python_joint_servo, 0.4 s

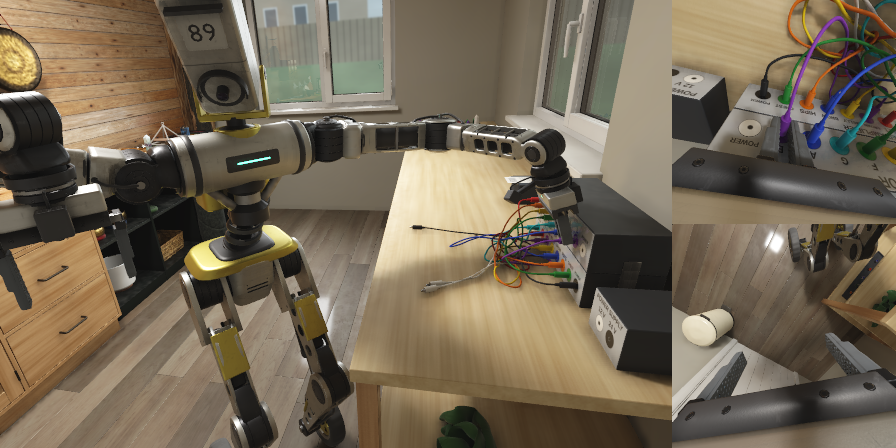R joints -6 108 26 121 -65 97 -142, 314 -344 260, 0 0 -100, 0 100 0, 110. L joints 83 69 -81 76 72 -79 52, 513 525 126, 24 23 -94, -69 72 0, 12. Torso joints 354. Base. Camera 880 -295 507, -78 49 -38, 56 83 -6
right.servo_j([-0.103, 1.877, 0.459, 2.114, -1.127, 1.696, -2.482])
right.gripper.move(0.110)
left.servo_j([1.449, 1.201, -1.419, 1.328, 1.251, -1.386, 0.909])
left.gripper.move(0.012)
torso.move(0.354)
base.move(0.000, 0.000, 0.000)

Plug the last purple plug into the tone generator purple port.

right.servo_j([-0.111, 1.889, 0.463, 2.109, -1.120, 1.691, -2.483])
left.servo_j([1.489, 1.184, -1.474, 1.279, 1.268, -1.360, 0.887])
left.gripper.move(0.000)
torso.move(0.353)
